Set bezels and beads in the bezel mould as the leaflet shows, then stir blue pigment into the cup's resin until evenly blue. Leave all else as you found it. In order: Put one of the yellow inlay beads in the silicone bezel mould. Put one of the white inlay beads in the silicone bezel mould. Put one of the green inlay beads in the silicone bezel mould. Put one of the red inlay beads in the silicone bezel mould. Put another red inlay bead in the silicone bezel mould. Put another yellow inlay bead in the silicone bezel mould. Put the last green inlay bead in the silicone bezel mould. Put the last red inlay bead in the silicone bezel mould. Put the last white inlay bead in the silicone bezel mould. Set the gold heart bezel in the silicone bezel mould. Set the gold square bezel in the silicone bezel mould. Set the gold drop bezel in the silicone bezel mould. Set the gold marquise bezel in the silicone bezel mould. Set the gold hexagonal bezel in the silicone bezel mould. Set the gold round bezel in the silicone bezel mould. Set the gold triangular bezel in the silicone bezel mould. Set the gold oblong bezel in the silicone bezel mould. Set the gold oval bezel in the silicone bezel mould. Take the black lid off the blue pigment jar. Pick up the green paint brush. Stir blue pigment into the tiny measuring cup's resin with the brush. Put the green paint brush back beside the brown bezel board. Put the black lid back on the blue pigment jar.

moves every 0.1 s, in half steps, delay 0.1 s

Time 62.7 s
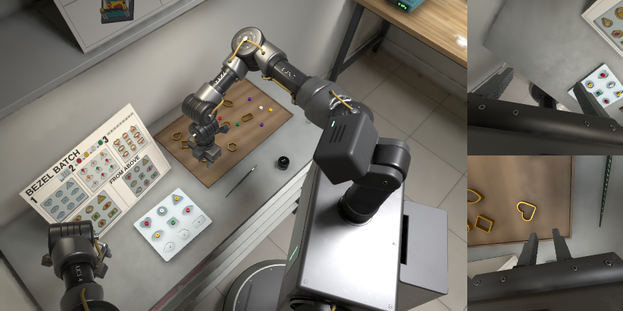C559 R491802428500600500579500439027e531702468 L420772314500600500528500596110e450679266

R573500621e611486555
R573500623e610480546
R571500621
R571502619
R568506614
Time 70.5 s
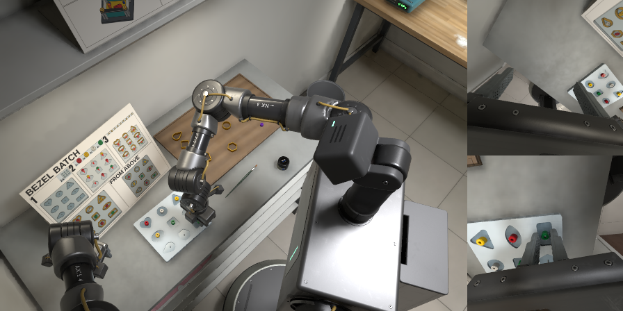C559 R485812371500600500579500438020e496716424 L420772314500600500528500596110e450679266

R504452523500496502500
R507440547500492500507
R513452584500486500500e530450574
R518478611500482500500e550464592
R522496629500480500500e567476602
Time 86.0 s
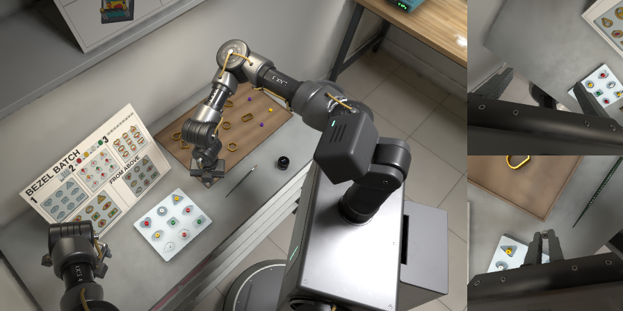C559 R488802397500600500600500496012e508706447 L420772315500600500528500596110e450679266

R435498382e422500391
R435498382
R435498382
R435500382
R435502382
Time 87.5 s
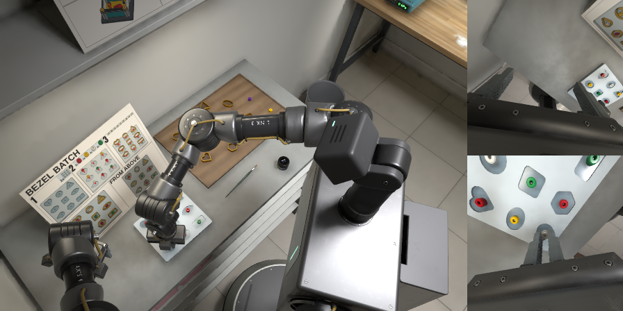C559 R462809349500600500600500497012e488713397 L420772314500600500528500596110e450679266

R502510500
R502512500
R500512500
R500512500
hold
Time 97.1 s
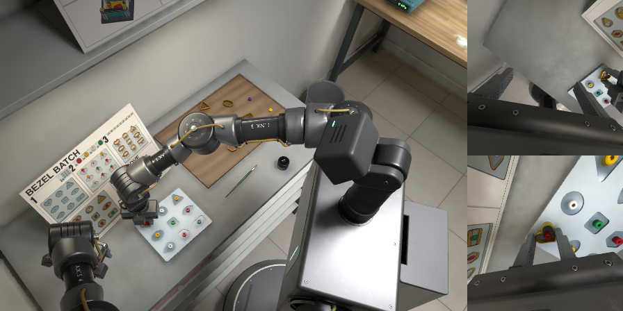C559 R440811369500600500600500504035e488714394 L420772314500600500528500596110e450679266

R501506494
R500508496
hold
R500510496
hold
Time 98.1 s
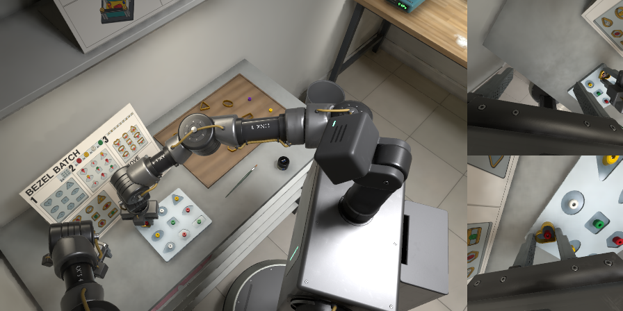C559 R440811369500600500600500505035e488714394 L420772314500600500528500596110e450679266

hold
hold
hold
hold
R500502498500502500500
R500504498
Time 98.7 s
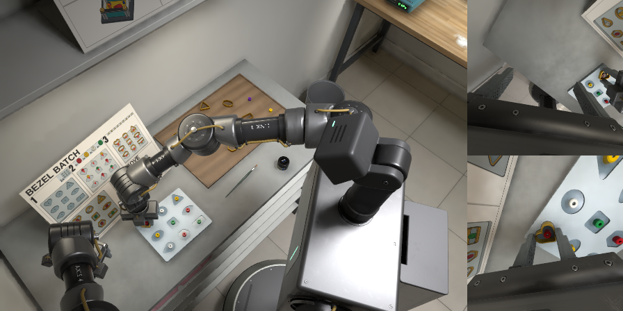C559 R440811369500600500600500505035e488714394 L420772314500600500528500596110e450679266

R502506498
R502506500
R500506500
hold
hold
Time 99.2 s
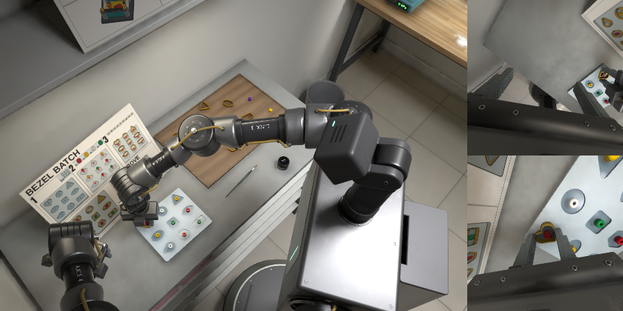C559 R440812368500600499600500504035e488715393 L420772314500600500528500596110e450679266

hold
R500500500
hold
hold
hold
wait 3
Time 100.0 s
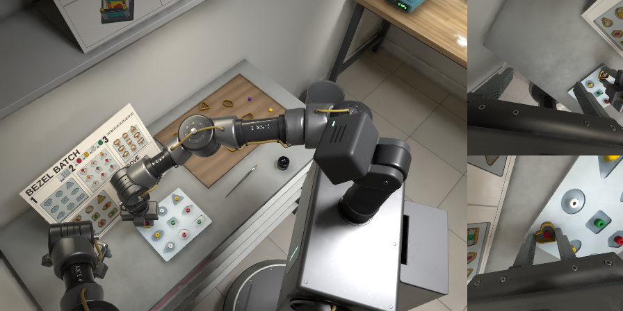C559 R440812368500600500600500504035e488715393 L420772314500600500528500596110e450679266

hold
R500500500500500500515
R500500500500500500507
hold
hold
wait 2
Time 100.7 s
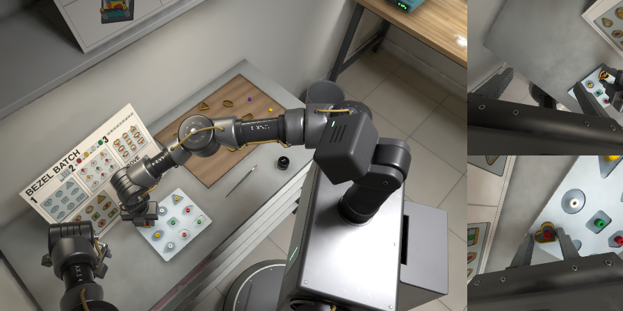C559 R440812368500600500600500504042e488715393 L420772314500600500528500596110e450679266

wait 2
R502490500
R504478504
R510456521
R523442545500500500503
R537452579500498500500
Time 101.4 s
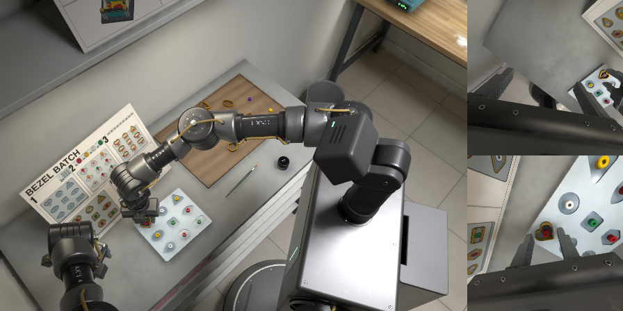C559 R441805372500600500600500504042e488710402 L420772314500600500528500596110e450679266

R553478605500496500500
R559496619500496500500
R561500622500496500500
R559500621500496500500e556484615
R559500619500496498500
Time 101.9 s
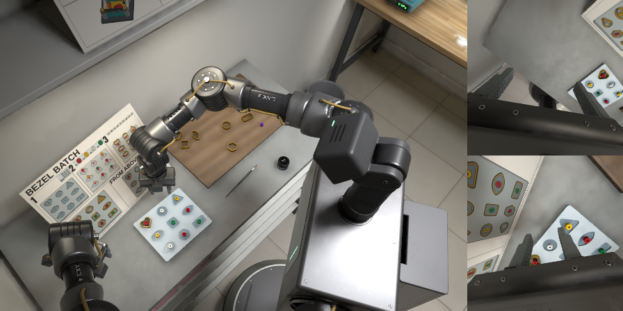C559 R455802400499600500600501508045e498706433 L420772315500600500528500596110e450679266

R559498617500496498500
R559500619500496498500
R555500623500496500500
R548500626500496500500
R530500628500496500500
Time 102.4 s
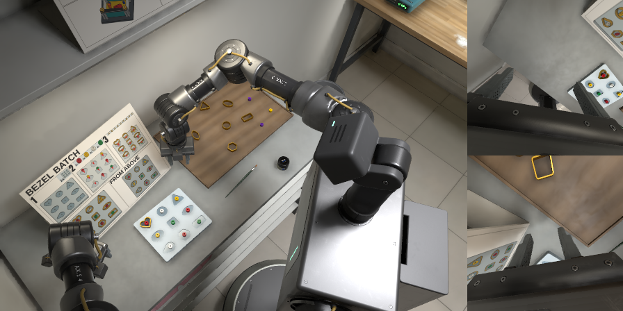C559 R468802429500600500599500511045e514703455 L420772315500600500528500596110e450679266

R510506624e540492537
R493528596500498500500e511504509
R487546559e495522491
R491538527
hold
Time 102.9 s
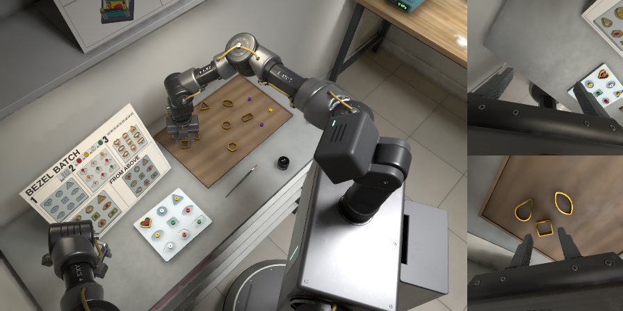C559 R468809449500600500599500513045e518706458 L420772314500600500528500596110e450679266

hold
hold
R500500500
hold
hold
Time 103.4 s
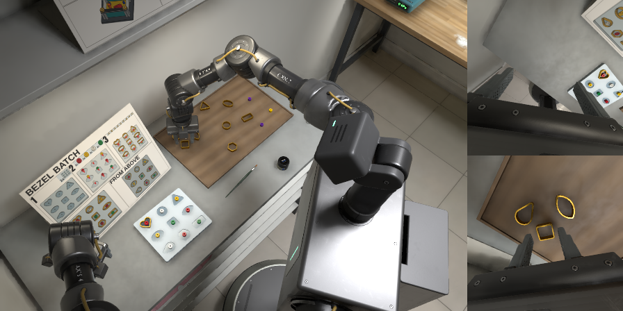C559 R468809450500600500599500513045e518706458 L420772314500600500528500596110e450679266

R500508498
R503518494
R505522494
R502518498500500500482
R500510500
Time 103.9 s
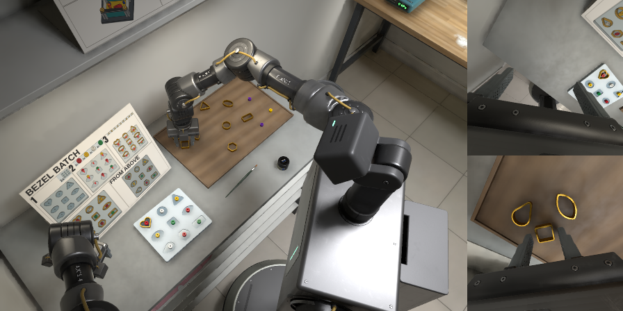C559 R468813449500600500599500513045e518708457 L420772314500600500528500596110e450679266

R500506500
hold
hold
R500500500500500500495
R500500500500500500495
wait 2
R500488500
R500474496
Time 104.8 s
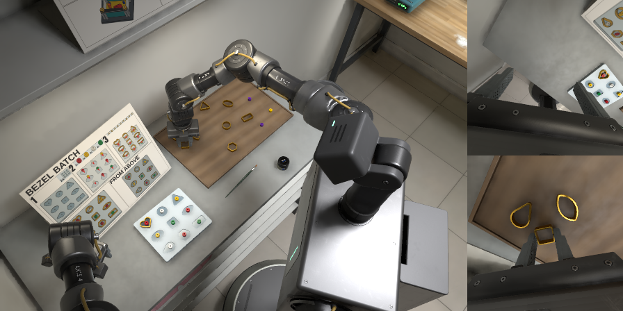C559 R468813449500600500599500513031e518708457 L420772314500600500528500596110e450679266

R501448476500496500500
R502434448500488500500
R502448410500480500500
R502476377500474498500
R499496361500470498500e451500454
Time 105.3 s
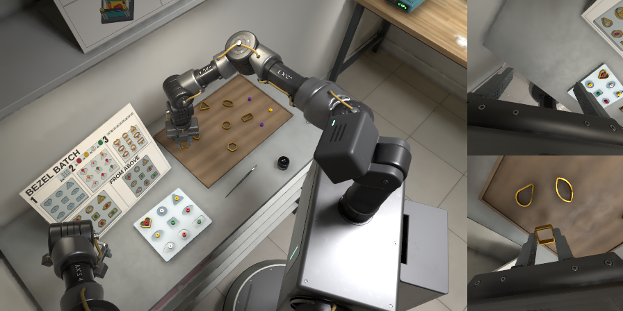C559 R468802437499600500598501522031e516702456 L420771315500600500528500596110e450679266

R500500357500468498500e444502443
R495500361500468500500e441504435
R494500358498468500500e438508425
R490500358498468500500e437508414
R486500360498466500500
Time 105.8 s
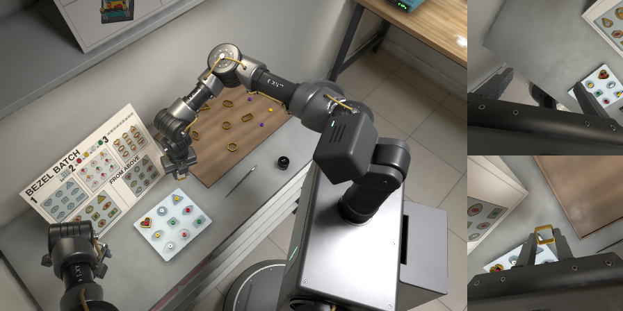C559 R467802403500600500589500546031e502703440 L420772314500600500528500596110e450679266

R482502359500464500500
R478506369500466500500
R482526393500474500500
R488544426500482500500
R496538465500490502500
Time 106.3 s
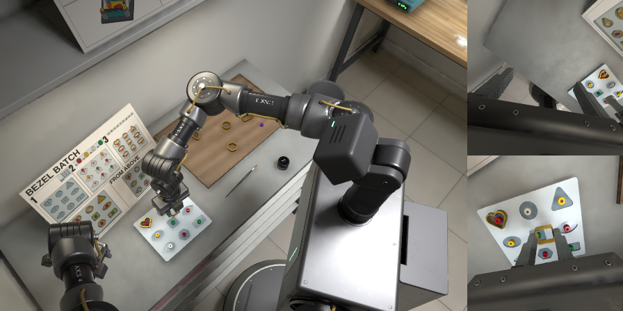C559 R463805372501600500573499568031e491708416 L420772314500600500528500596110e450679266

R497516490
hold
hold
hold
R500504500
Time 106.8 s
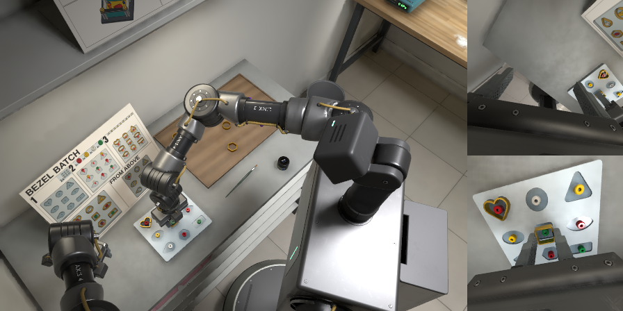C559 R463809370500600500571500570031e491710415 L420772315500600500528500596110e450679266

R500510502
R502514502
R502514502
R500514500
R500512498
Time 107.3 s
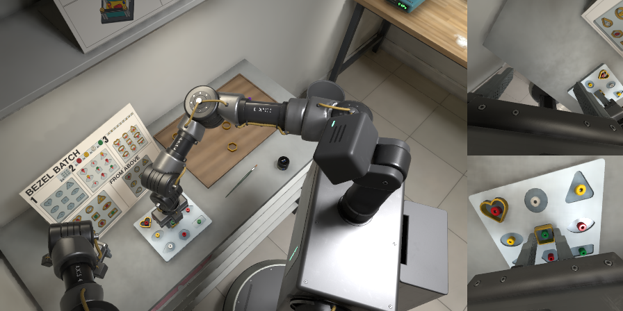C559 R463811370500600500571500570031e491712414 L420772315500600500528500596110e450679266

hold
hold
hold
R500504500
R500500500496498500500
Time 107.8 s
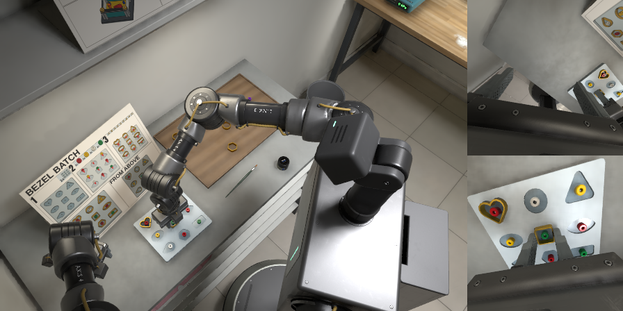C559 R463811370500600501572500570031e491712414 L421772314500600500528500596110e450679266

hold
hold
R500500498500500500500
hold
hold
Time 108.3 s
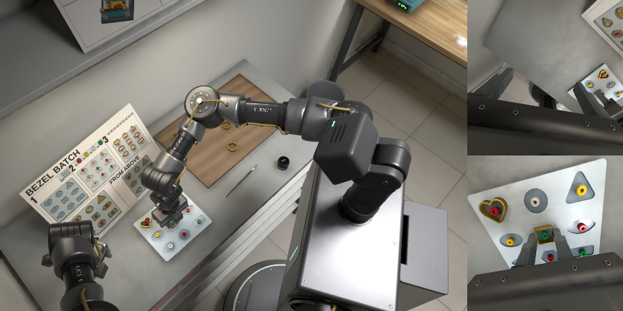C559 R463811370500600500571500570031e491712415 L420772314500600500528500596110e450679266

hold
R500500500
R500502500500502500500
R500504500
R500506498
R500506498
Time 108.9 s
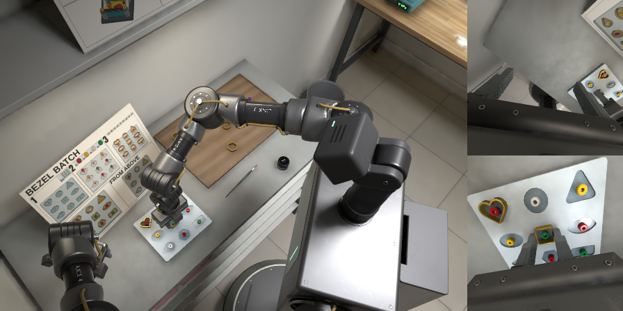C559 R463812370500600500572500570031e491712414 L420772314500600500528500596110e450679266

R500506500
hold
hold
hold
R500500500
hold
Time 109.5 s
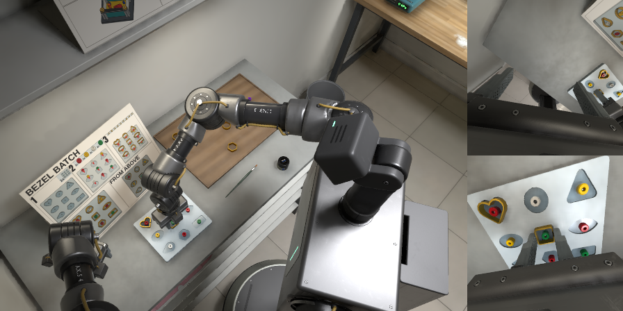C559 R463812370500600499572500570031e491712414 L420772314500600500528500596110e450679266

hold
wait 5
R500500500500500500515
R500500500500500500507
hold
hold
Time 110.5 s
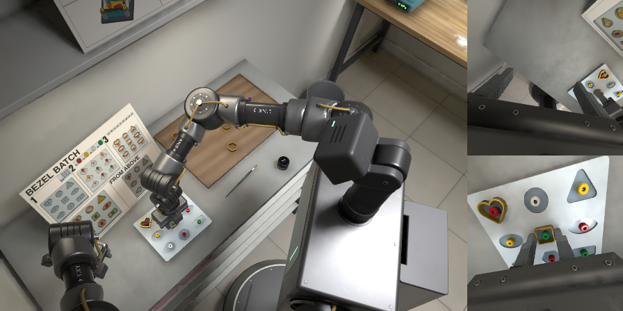C559 R463812370500600500572500570038e491712414 L420772314500600500528500596110e450679266

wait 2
R502490500
R502478504500502500500
R503454525500514500500
R508440551500530500506
R514452590502552500500
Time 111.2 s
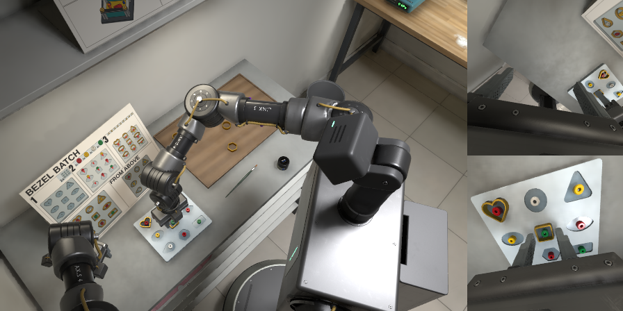C559 R463807372500600500576500565038e492708420 L420772314500600500528500596110e450679266

R521480619500568498500
R523496637500580498500
R525500638500582500500e563498602
R523500635500582500500
R523500635500580500500
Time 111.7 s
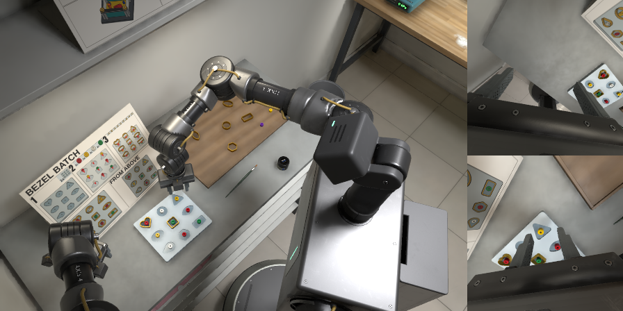C559 R468802402500600500599500511044e506707444 L420772315500600500528500596110e450679266

R519500635500578500500
R513500636500576500500
R499500639500568500500
R483500637500560500500
R459502628500544500500
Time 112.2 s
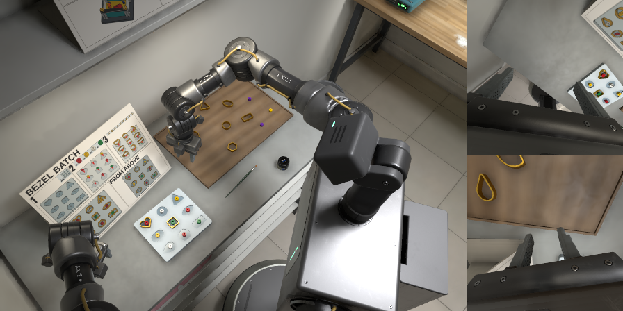C559 R470802435500600500587500451044e520707459 L420772315500600500528500596110e450679266

R445508617502532500500e470498477
R446528591502518500500
R459544558502510500500
R481538528
R493518509
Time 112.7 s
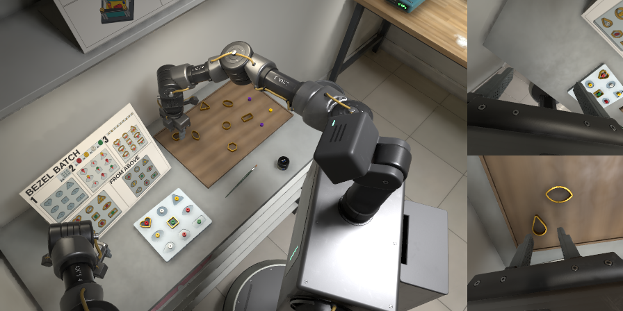C559 R460808457501600499574499433044e513711451 L420772314500600500528500596110e450679266

R498502500
hold
hold
hold
hold
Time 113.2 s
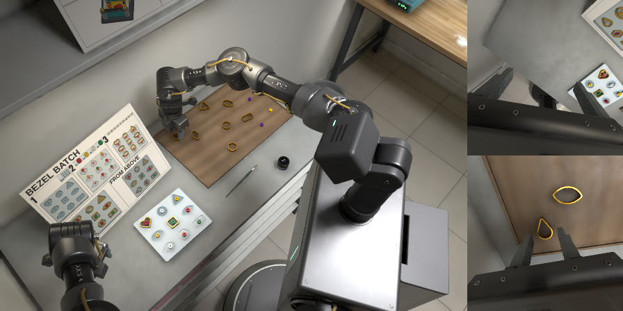C559 R459809458500600500575500433044e513711451 L420772314500600500528500596110e450679266

R498502498
hold
hold
hold
R500508500
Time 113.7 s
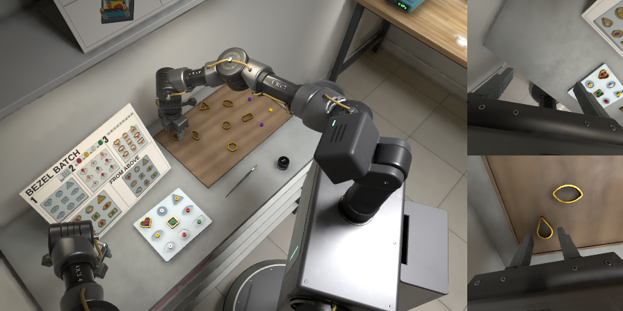C559 R459809457500600500575500433044e512711450 L420772314500600500528500596110e450679266

R500516500500502500500
R500522498
R500518498500500500482
R500512500500500500500
hold
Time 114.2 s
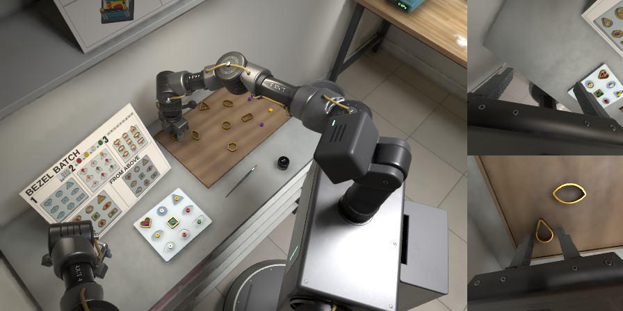C559 R459813457500600500574500433044e511714448 L420772314500600500528500596110e450679266

R500502500
hold
hold
R500500500500500500494
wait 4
R502500500
hold
hold
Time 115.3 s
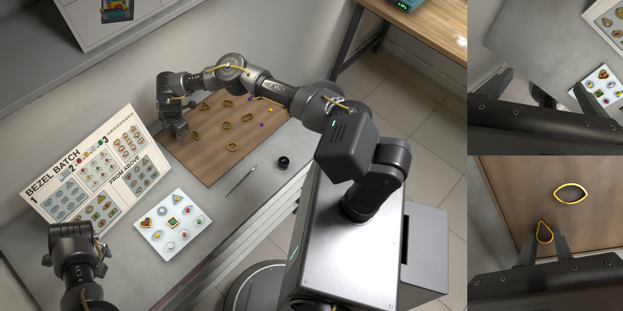C559 R459813457500600500574500433029e511714448 L420772314500600500528500596110e450679266

hold
R502488500
R504472496
R518448484
R534434462500498500500
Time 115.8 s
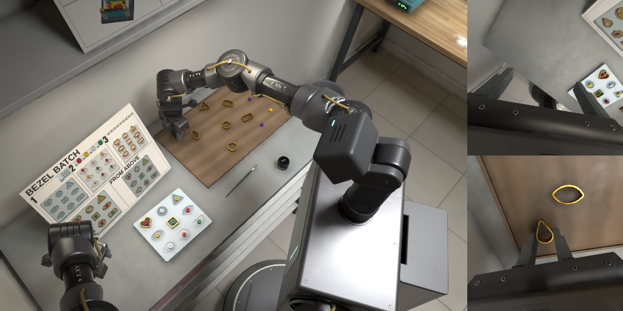C559 R460809456500600500574500433029e514711452 L420772314500600500528500596110e450679266

R554448430500486500500
R562474398500468500500
R548496377498440500500e507492509
R524500372498416498500
R504502374498400498500
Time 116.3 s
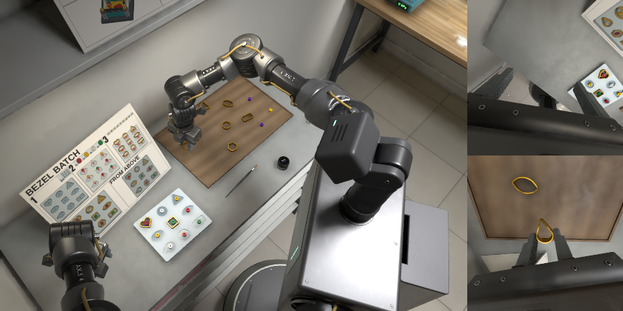C559 R471802434499600500593501463029e519706458 L421772315500600500528500596110e450679266

R493500379500394498500
R489502384500394500500
R488500388500396500500
R488500390498398500500e439488431
R486498390500398500500
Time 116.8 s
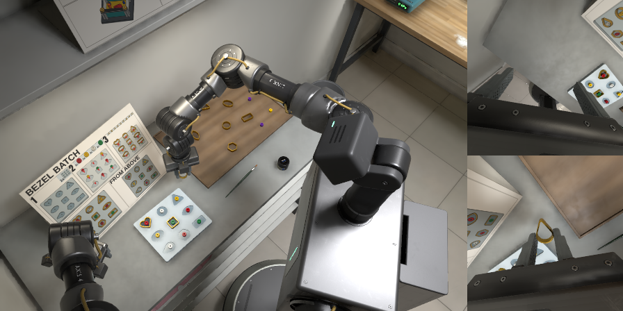C559 R469802405500600500588500548029e506705444 L420772315500600500528500596110e450679266

R486498388500396500500
R486500388500396500500
R486500388500396500500
R488500390500396500500
R488500390500396500500
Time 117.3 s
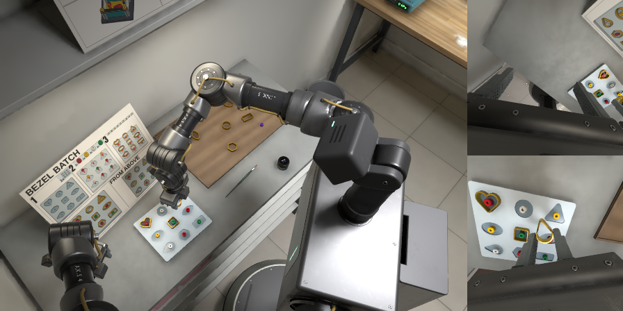C559 R466802378500600501519499598029e493702423 L420772314500600500528500596110e450679266

R486500390498396500500e461482395
R486500388498396500500
R486504392498400502500
R492526413500418502500
R495544441500442502500
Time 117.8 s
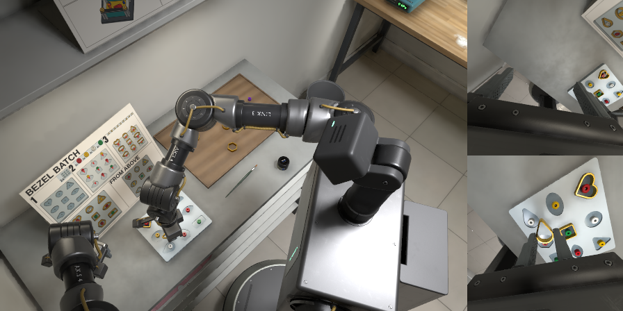C559 R463804353500600500441500580029e486700398 L420772314500600500528500596110e450679266

R497538470500468500500
hold
hold
hold
hold
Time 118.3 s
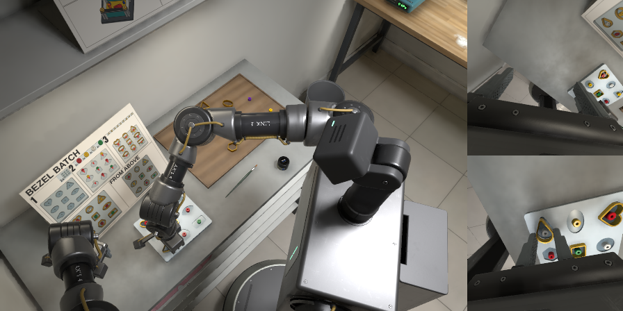C559 R462809349500600500430500571029e486703393 L420772315500600500528500596110e450679266

R502500502500498500500
R502500504
R501504506500498500500
R502510504
R502514502
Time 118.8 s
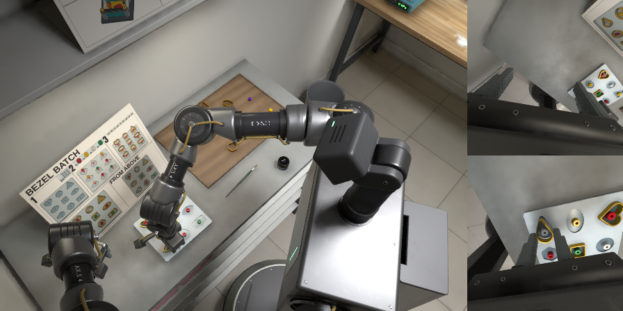C559 R463810350500600500429500570029e486704393 L420772314500600500528500596110e450679266

R500514500
R500512498
R500512498
hold
hold
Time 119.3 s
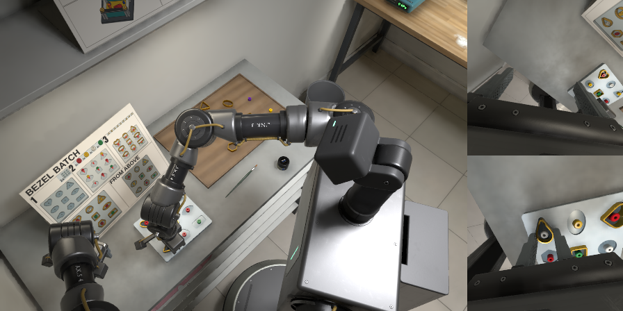C559 R463812349500600500429500570029e486705392 L421771314500600500528500596110e450679266

hold
R502502502
R502496502
hold
hold
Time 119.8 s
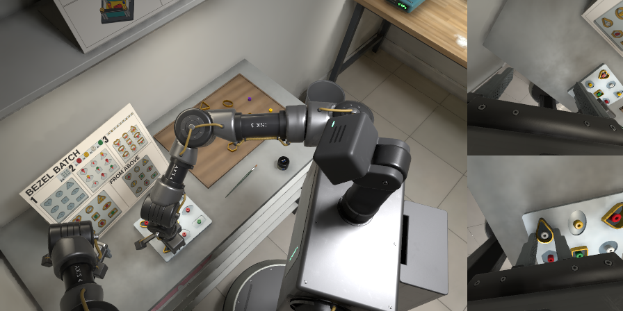C559 R463812350500600500429500570029e486705393 L420772314500600500528500596110e450679266

hold
R500498500
hold
hold
R500504500
R500506500
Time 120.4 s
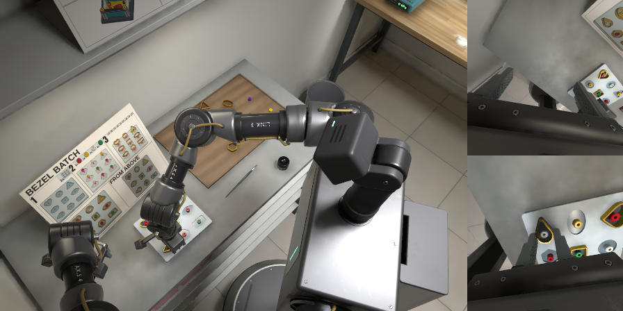C559 R463811350500600500429500570029e486705393 L420772314500600500528500596110e450679266

R502508500
R500510500
hold
hold
hold
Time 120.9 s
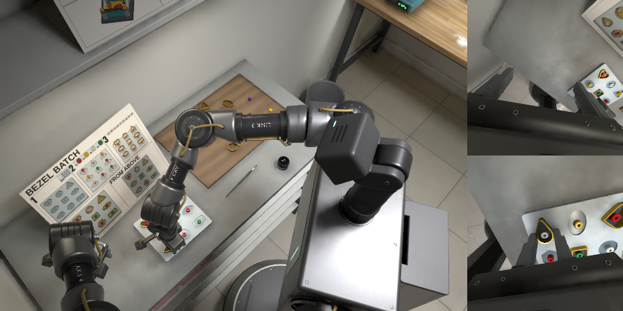C559 R463812349500600500429500570029e486705393 L421771314500600500528500596110e450679266

R498500500
hold
hold
hold
R500500500
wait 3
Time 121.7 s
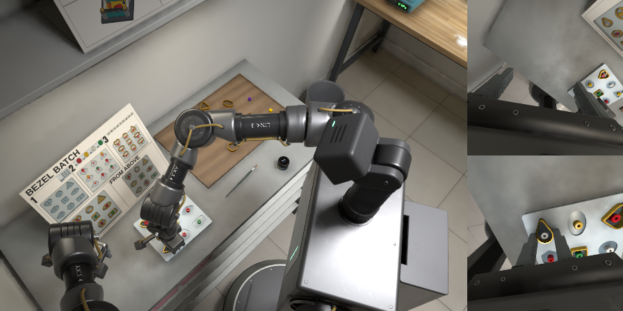C559 R462812349500600500429500570029e486705392 L420772314500600500528500596110e450679266

hold
R500500500500500500515
R500500500500500500507
hold
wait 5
R502494500
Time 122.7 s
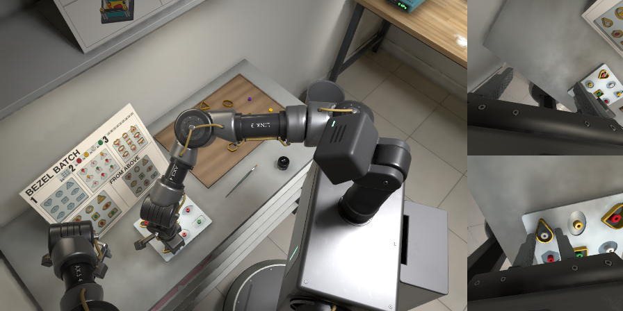C559 R462812349500600500429500570036e486705392 L420772314500600500528500596110e450679266

R503484506500502500500
R506458523500510500500
R507442547500522500503
R511452582500538500500
R516478610500550500500
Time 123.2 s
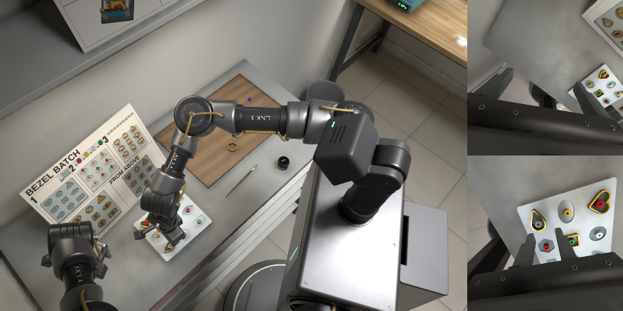C559 R464803357500600500439500579039e486699403 L420772314500600500528500596110e450679266

R518494629498558500500
R517500633498560500500
R519502633500560498500
R520500629500560498500e549494602
R520500629500560500500
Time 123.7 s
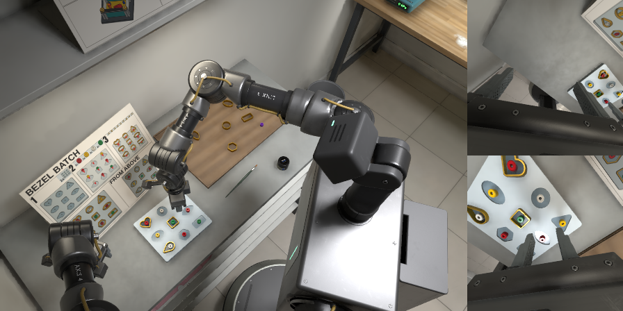C559 R468802389500600499484501599039e496699431 L420772315500600500528500596110e450679266

R518500629500560500500
R518500631500560500500
R518500631500560498500
R520500631500560498500
R520500629502560500500
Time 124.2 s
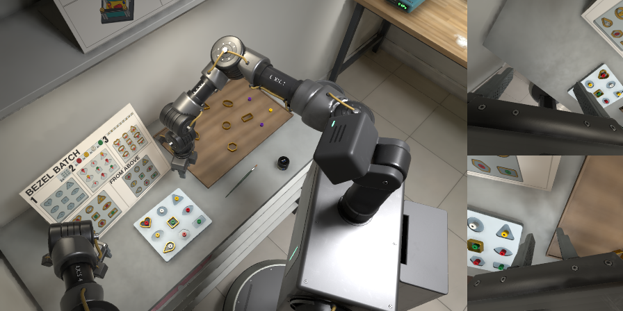C559 R472802421500600499535501594039e512699453 L420772315500600500528500596110e450679266

R518500629502560500500e560496555
R518500629502560500500
R518502631500560500500
R516508625500556500500
R513528596500544500500
